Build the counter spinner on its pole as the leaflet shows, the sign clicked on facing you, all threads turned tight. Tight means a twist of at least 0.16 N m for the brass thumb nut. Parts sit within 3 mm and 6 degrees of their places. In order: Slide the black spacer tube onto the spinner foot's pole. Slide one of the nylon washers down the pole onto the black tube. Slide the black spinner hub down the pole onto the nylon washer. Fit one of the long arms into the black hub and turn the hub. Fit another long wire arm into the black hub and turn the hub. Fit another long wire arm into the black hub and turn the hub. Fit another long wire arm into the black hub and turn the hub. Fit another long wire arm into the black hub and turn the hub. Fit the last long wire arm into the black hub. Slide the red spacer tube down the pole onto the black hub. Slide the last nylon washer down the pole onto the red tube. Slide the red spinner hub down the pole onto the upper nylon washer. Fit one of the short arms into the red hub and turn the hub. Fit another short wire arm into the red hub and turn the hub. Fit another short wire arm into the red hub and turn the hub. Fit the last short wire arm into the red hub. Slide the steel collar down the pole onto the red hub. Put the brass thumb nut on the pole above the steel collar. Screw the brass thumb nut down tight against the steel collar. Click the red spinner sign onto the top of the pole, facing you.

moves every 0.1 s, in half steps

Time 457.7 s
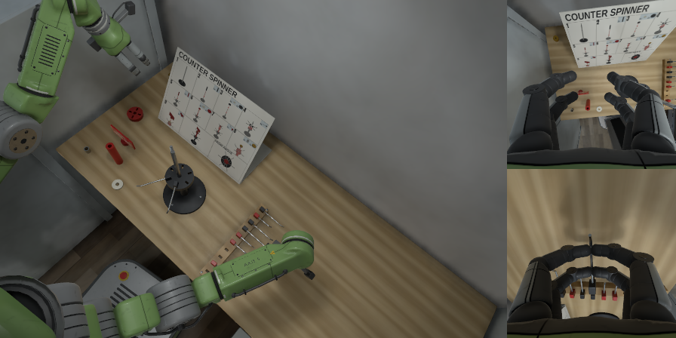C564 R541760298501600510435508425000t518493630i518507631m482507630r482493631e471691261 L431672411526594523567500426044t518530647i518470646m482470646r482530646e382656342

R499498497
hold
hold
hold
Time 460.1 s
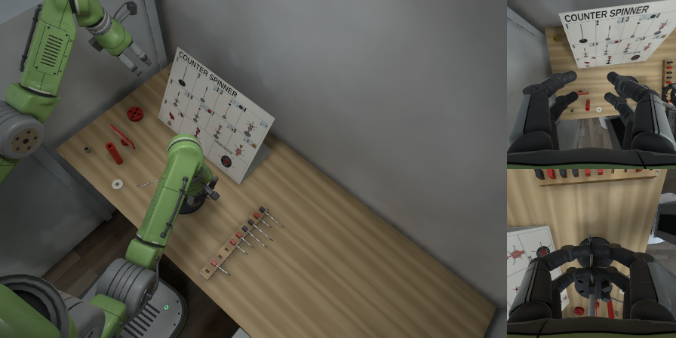C564 R477730340507600503434507425000t518493630i518507631m482507630r482493631e446687268 L432673411525594523567500426044t518530647i518470646m482470646r482530646e382656342

hold
hold
hold
hold
R503500499
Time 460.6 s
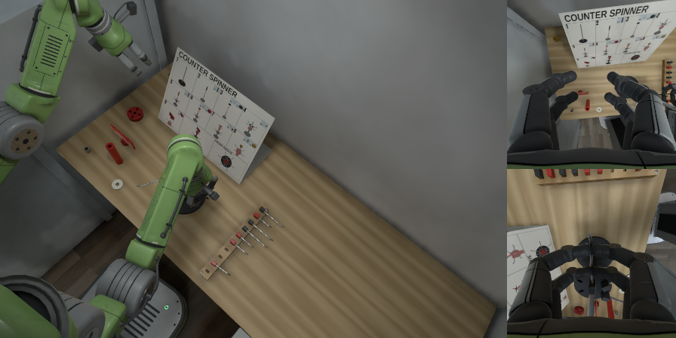C564 R476730340507600503434507425000t518493630i518507631m482507630r482493631e446687268 L432672411525594523567500426044t518530647i518470646m482470646r482530646e382656342

hold
hold
hold
R497502501501500498500
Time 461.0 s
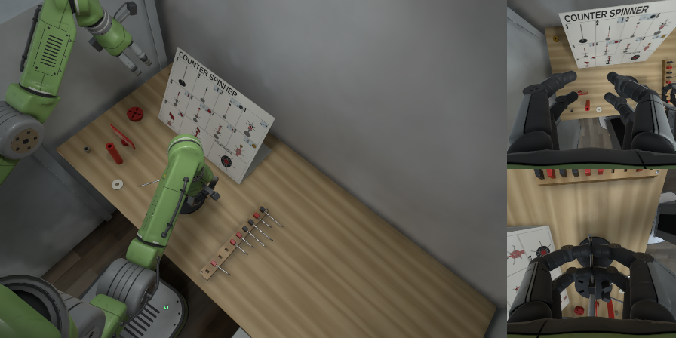C564 R477730340507600503434506425000t518493630i518507631m482507630r482493631e446687268 L432672411525594523567500426044t518530647i518470646m482470646r482530646e382656342

R496504505
R496504505501498498500
R497504503
R497506501501500498500
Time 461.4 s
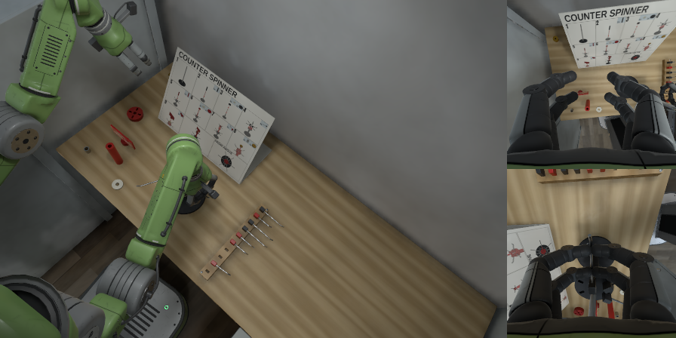C564 R476731341508600503435507425000t518493630i518507631m482507630r482493631e446688268 L432672411525594523567500426044t518530647i518470646m482470646r482530646e382656342

R498508499
R499508497
R499504497
R499502497
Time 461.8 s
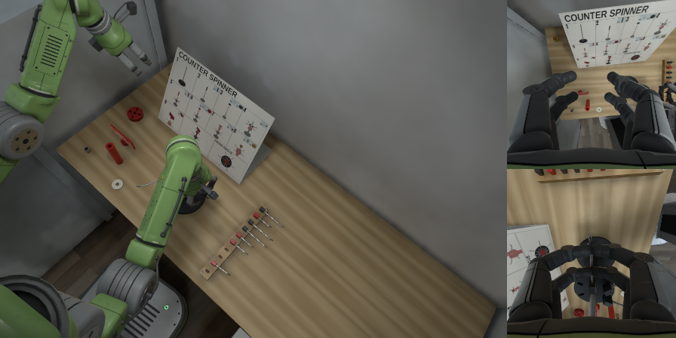C564 R476733341508600503434508425000t518493630i518507631m482507630r482493631e445688268 L432672411525594523567500426044t518530647i518470646m482470646r482530646e382656342

hold
hold
hold
R499502497
R499506497
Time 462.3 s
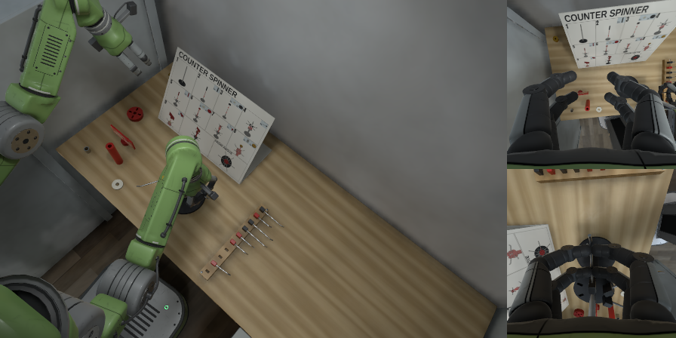C564 R476733341508600503434508425000t518493630i518507631m482507630r482493631e445689268 L432672411525594523567500426044t518530647i518470646m482470646r482530646e382656342

R497510497500506500500
R492512493500514500500
R483508484500528500500
R475504477500540500500
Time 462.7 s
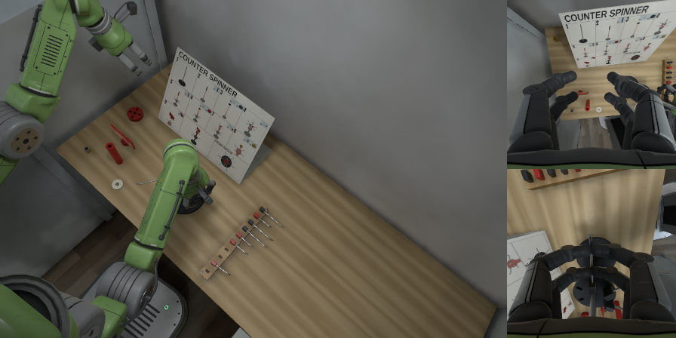C564 R474735339509600502424508435000t518493630i518507631m482507630r482493631e445690267 L432673411525594523567500426044t518530647i518470646m482470646r482530646e382656342

R469500476500548500500
R464500477500552500500
R463500480500554500500
R461500484499554502500
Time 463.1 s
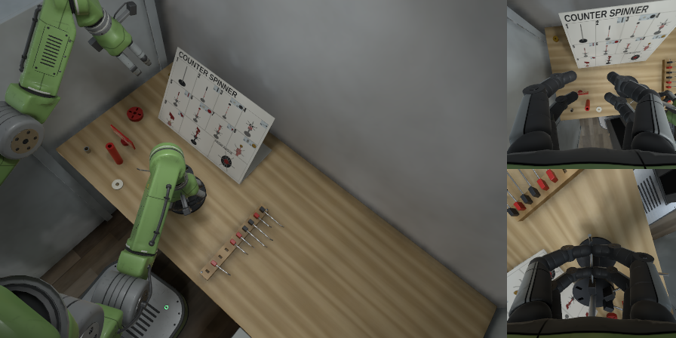C564 R466735335509600499405508469000t518493630i518507631m482507630r482493631e442692263 L432672411525594523567500426044t518530647i518470646m482470646r482530646e382656342

R461500490499554502500t500510492r500516490
R460500492500554500500
R458498496500552500500
R461500499499550502500
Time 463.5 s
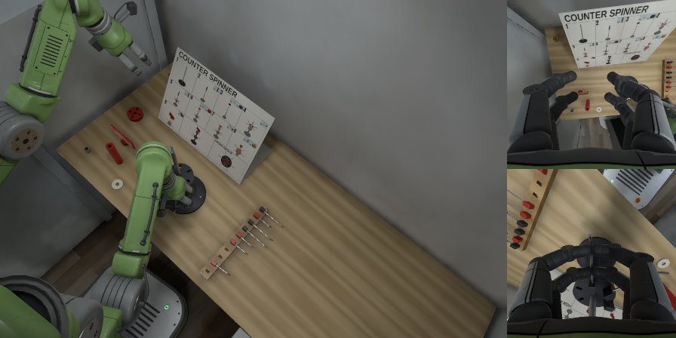C564 R459735333508600496400508503000t518493630i518507631m482507630r482493631e440693262 L432672411525594523567500426044t518530647i518470646m482470646r482530646e382656342

R469500502499540502500
R480500502499526502500
R494500500500508500500
R503500497500496500500
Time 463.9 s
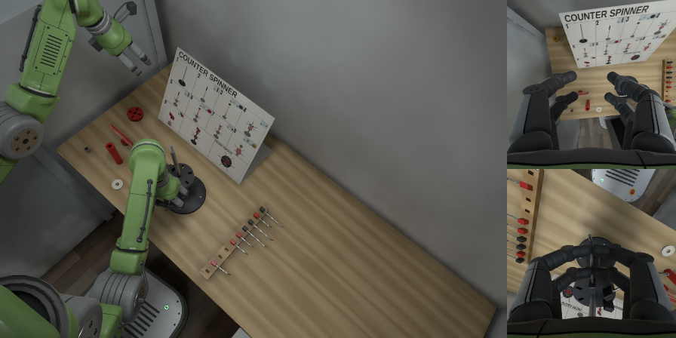C564 R455736334507600495403508523000t518493630i518507631m482507630r482493631e440694264 L432672411525594523567500426044t518530647i518470646m482470646r482530646e382656342

R506500496500492500500
R506498496500492500500
hold
Re502480501
